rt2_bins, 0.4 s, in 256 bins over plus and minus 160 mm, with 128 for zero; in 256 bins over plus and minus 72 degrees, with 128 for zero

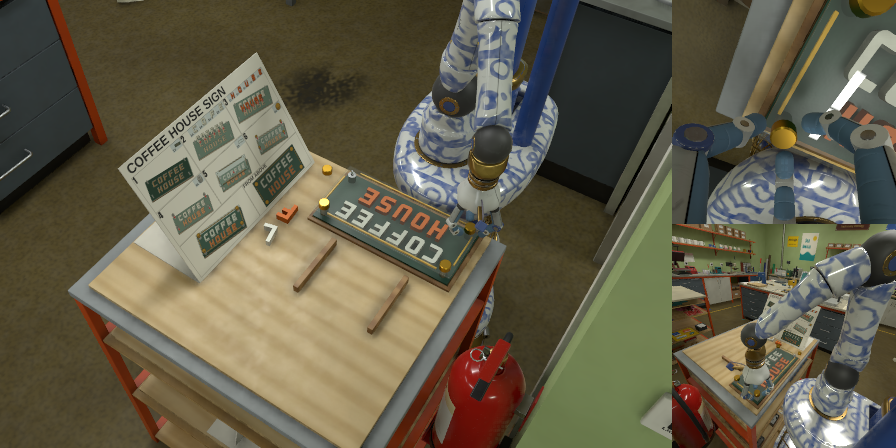R 301 172 66, -2 1 -100, -5 -100 0, 37, tips 0 -26 146, 23 13 146, -23 14 146. Base. Camera 1220 398 1209, -53 -33 -79, -54 84 1

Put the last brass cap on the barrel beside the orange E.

0 127 118 145 128 128 138 187 128 128 129 128 128 128 128 128 128 128 128 128
